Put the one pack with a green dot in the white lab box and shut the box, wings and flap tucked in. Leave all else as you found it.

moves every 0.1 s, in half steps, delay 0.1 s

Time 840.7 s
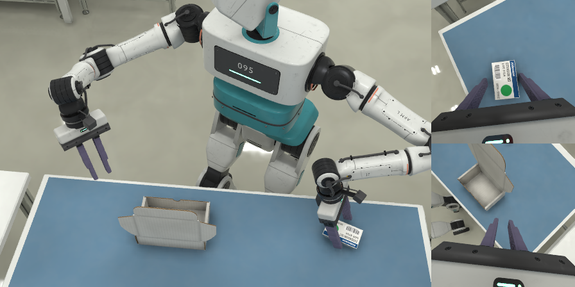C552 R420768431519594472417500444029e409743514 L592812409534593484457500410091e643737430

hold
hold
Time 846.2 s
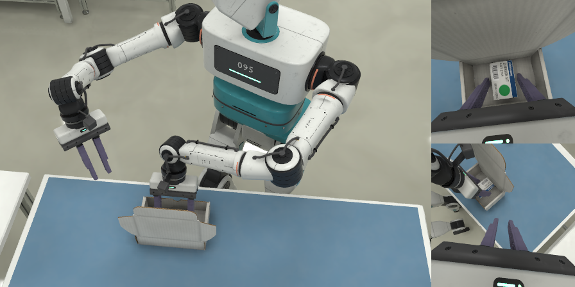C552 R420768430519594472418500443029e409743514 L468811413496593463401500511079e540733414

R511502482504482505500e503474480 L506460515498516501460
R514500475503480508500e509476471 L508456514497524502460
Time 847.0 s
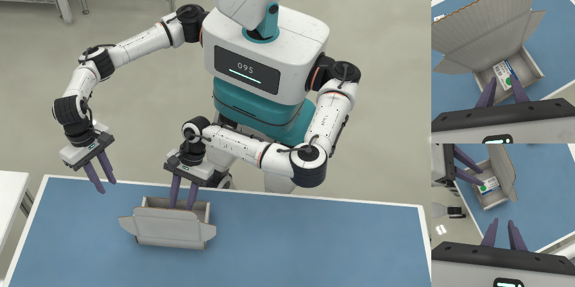C552 R425768420517597483438497422029e413732501 L473793417478590462412500548039e554722407

R513502473503478508500 L534464492496534495500
R513502473505478506500 L534464492496534495500e562472487
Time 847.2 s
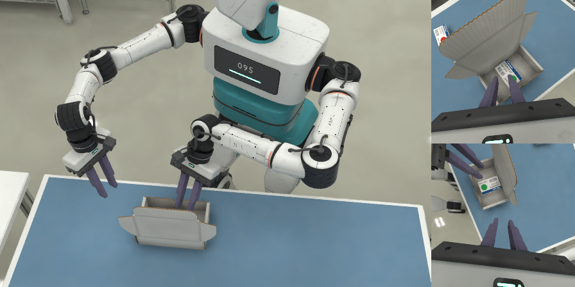C552 R427769417515598486445496417029e416731497 L477789416475590463420502560028e560720405

R511500475505478506500 L533464491496536495500
R513500473503476508500 L533466491498536494500
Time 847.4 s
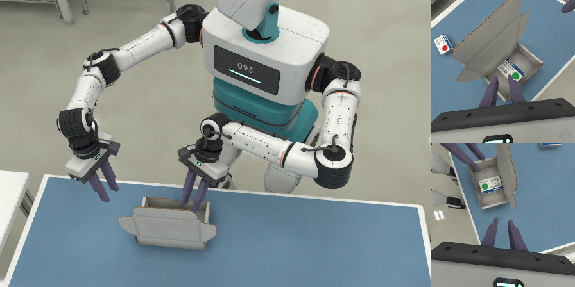C552 R428769415513598489453497412029e419729492 L480785415471589466428504570028e566717404

R513502473503476508500 L532468486501534494500
R513502473503478508500 L532472479501534492500
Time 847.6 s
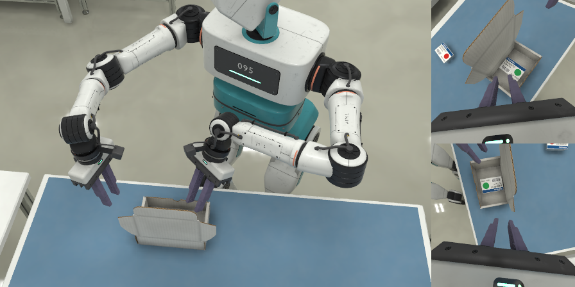C552 R430769412512599492461497408029e423727488 L484781414468590469439506579028e573715403

R512502472503478508500 L532474472503534490500
R512502472504478509500 L532476469505534489500
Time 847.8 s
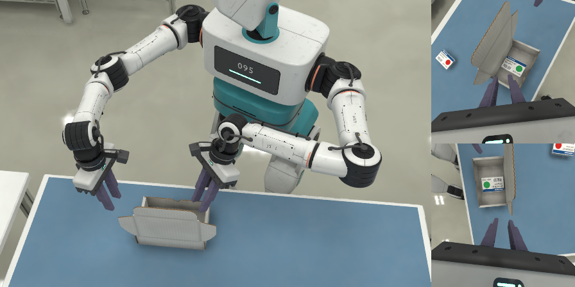C552 R431769409510599494469498405029e427725484 L488778412467591474450507586028e580714402

R511502475503480508500 L534476468505534486500
R509500479502482506500 L531476468503534488500
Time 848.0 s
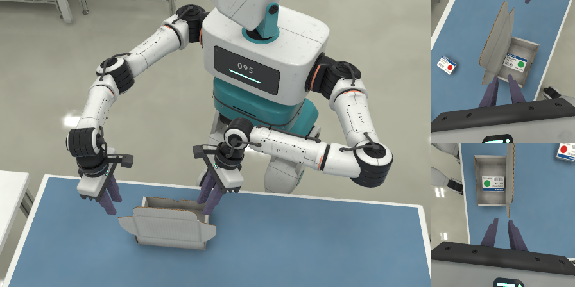C552 R432769406507600497478499403029e432723480 L491775408467592480462507592028e586714402

R507500482502486506500 L529478469505534489500
R506500488501492504500 L524482468506534488500e514494502
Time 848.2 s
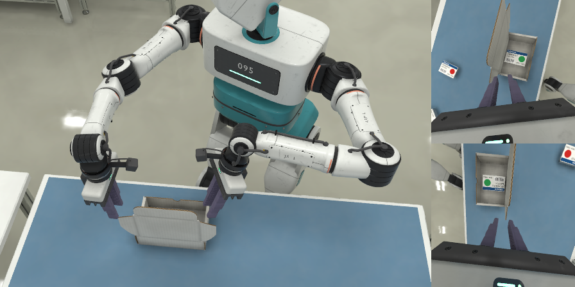C552 R433770403505600498485499401029e436721477 L495772405470594485475507597028e589713402

R502500493501496502500 L516488468506532488500
R499502498500498500500 L507496472506530488500
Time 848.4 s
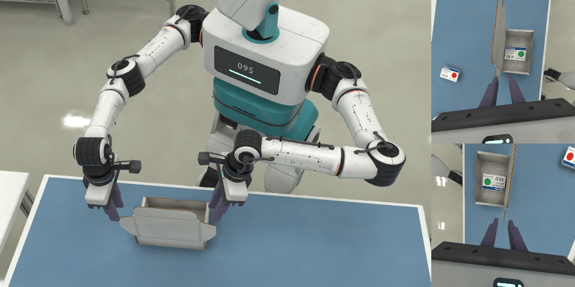C552 R434769402503600499488500401029e439720475 L498770401472596492488505599028e591713403

L504500475506526491500
L501502482504520492500
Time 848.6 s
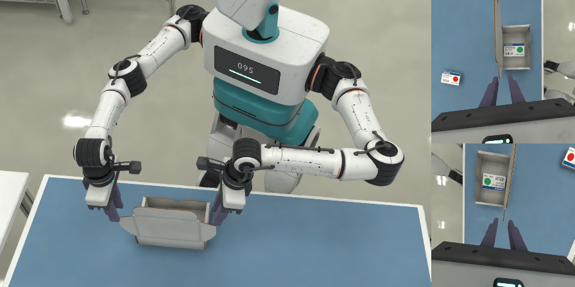C552 R434770402503600499489500401029e440720475 L499769398476597497500503600028e590713403

L499502488502512496500
L499500496502506499500
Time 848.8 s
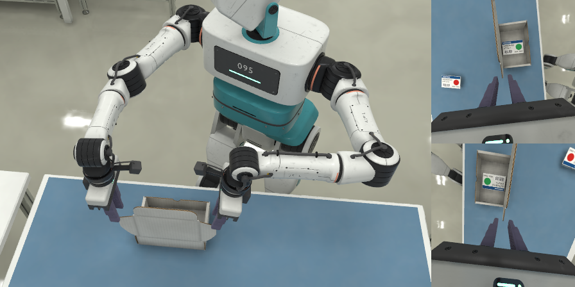C552 R434770402503600499489500401029e440720475 L499769396479598501508500600028e587714402

hold
hold
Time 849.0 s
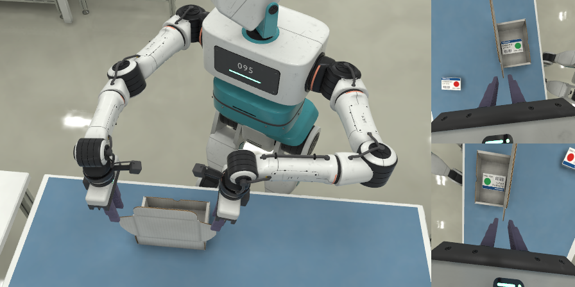C552 R434770402503600499489500401029e440720475 L499770395479598503511499599028e587714402

hold
R500510500 L499510498
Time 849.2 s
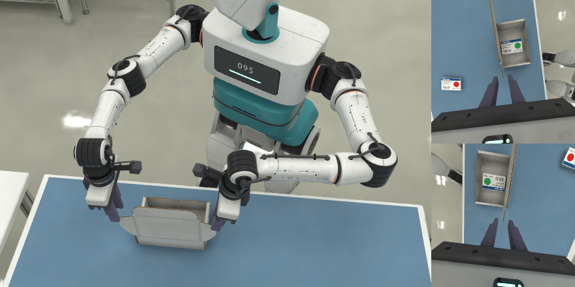C552 R434770402503600499489500401029e440720475 L499769395479598503511499599028e587714402

R500522500 L499524498
R500536500 L498538501
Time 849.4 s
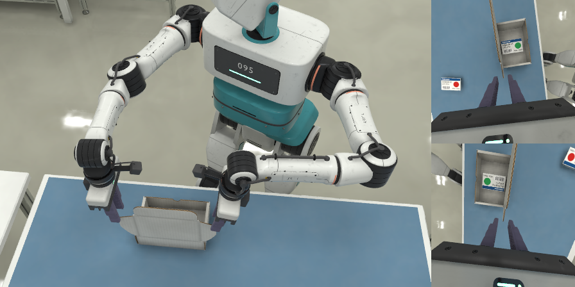C552 R434771402503600499489500401029e440720475 L499771395479598503511500599028e587714402

R500542500 L498544501
R500538500 L500538500
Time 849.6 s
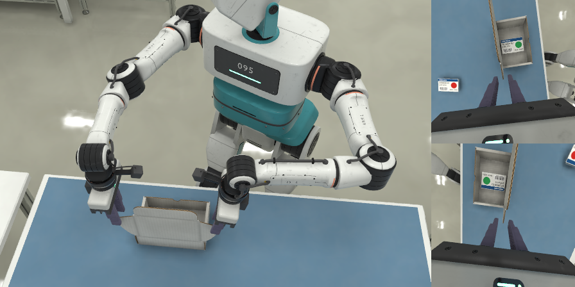C552 R434776402503600499489500401029e439723475 L498775395479598503511499599028e587716402

R500528500 L500528500
R500514500
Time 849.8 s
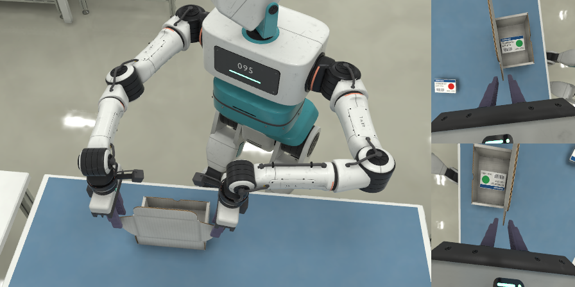C552 R434779402503600499489500401029e438725476 L498779395479598503511499599028e587718402

R500504500 L500504500
hold
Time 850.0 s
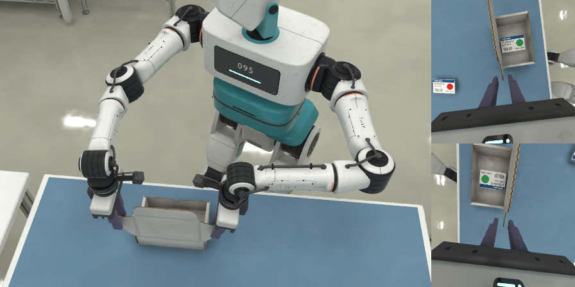C552 R434781402503600499489500401029e437726476 L498781395479598503510500599028e587719402

R500500500500500500471 L500500500499500498472
hold
hold
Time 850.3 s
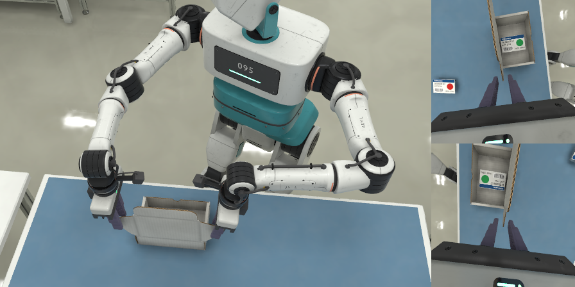C552 R434781402503600499489500401029e437726476 L499781395480598502510500599028e587719402

hold
hold
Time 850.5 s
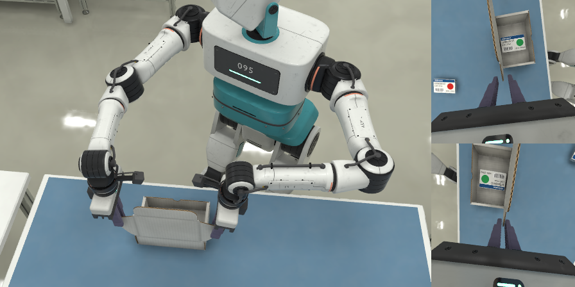C552 R434781402503600499489500401003e437726476 L498781395480598502510500599028e587719402

hold
hold
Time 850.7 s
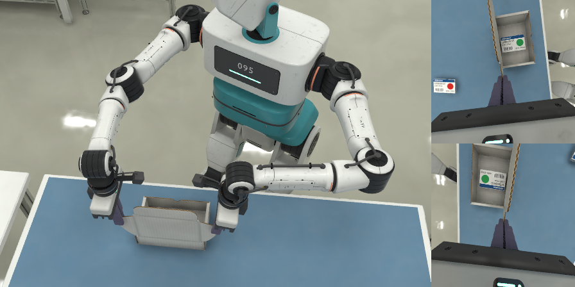C552 R434781402503600499489500401002e437726476 L498781395480598502510500599002e587719402

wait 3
R502500503500508500500 L500500503501492502500e506494501
R502500506500516500500 L500500507501484502500e506492501
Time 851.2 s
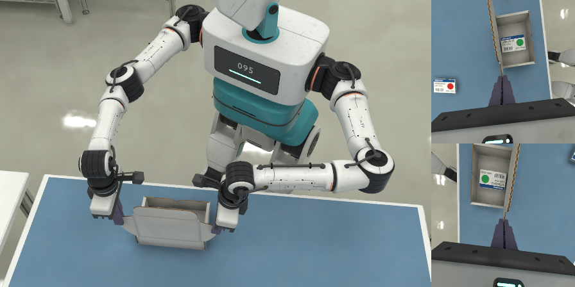C552 R434781402503600499489500401002e437726476 L498781395480598502510500599002e587719402

R501500509500526500500 L500500510500474500500
R504500512500534500500 L498500511500468500500
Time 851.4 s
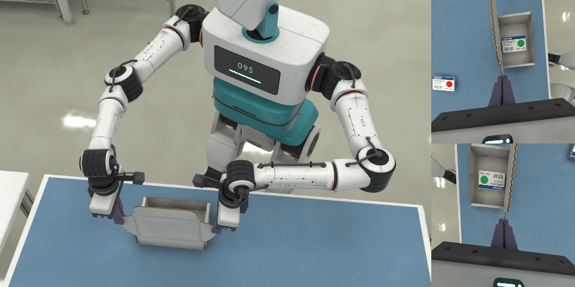C552 R434781402503600499483500401002e436727477 L499781396479598501504500600002e587718402

R505500514500536500500 L498500514500464500500
R505500514500536500500 L498500514500464500500
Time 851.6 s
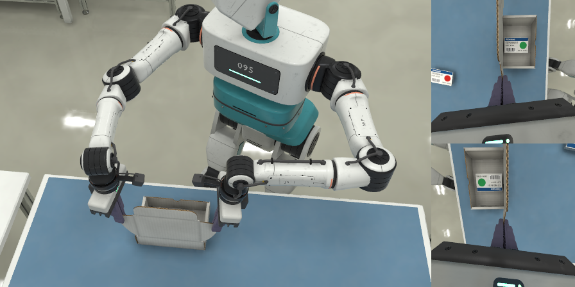C552 R435780404503600499471500404002e434728478 L499781397479598498492500600002e588717402

R507500512499536498500 L495500514498464501500
R507502512497536500500 L495500514498464501500e491488501
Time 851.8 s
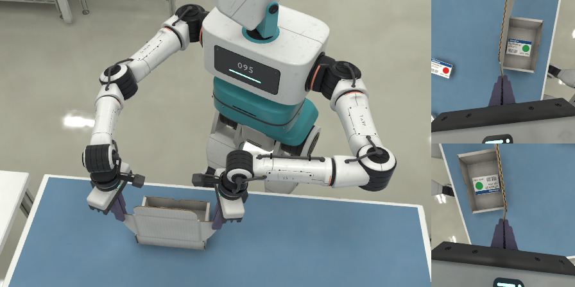C552 R435780405503600498458499409002e432729480 L498781399480598495478500598002e587717402

R508502514497536500500 L493500515497464502500e487484502
R509502513497536500500 L493500515497464502500
